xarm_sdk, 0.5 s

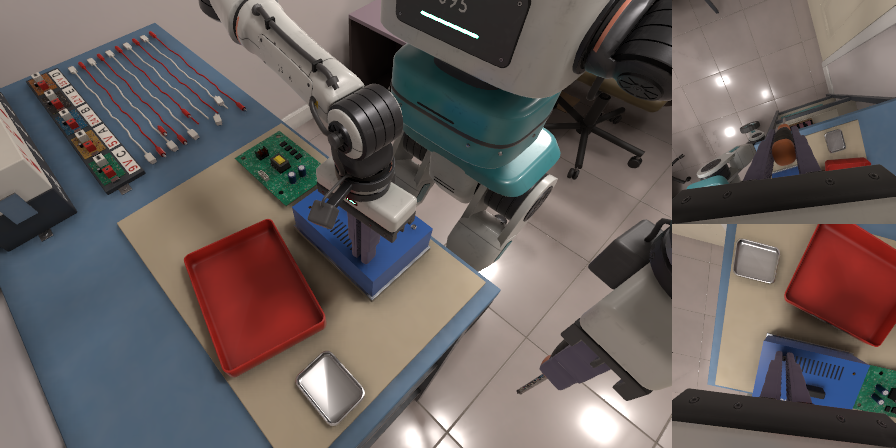R 394 84 92, 0 0 -100, 9 -100 0, 8. L 406 362 253, 0 0 -100, 98 -18 0, 29. Base. Camera 615 302 614, -35 -45 -82, -74 67 -5
right.set_servo_cartesian([394.1, 84.5, 91.8, -179.8, 0.2, 5.1])
right.set_gripper_position(52)
left.set_servo_cartesian([406.3, 362.4, 252.8, -179.7, 0.1, 79.9])
left.set_gripper_position(191)
base.move(0.0, 0.0, 0.0)

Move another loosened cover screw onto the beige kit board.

right.set_servo_cartesian([394.4, 83.8, 91.9, -179.9, -0.1, 62.0])
right.set_gripper_position(0)
left.set_servo_cartesian([406.2, 362.3, 253.0, -179.8, 0.1, 79.9])
left.set_gripper_position(1)
base.move(-0.2, 0.0, 0.0)
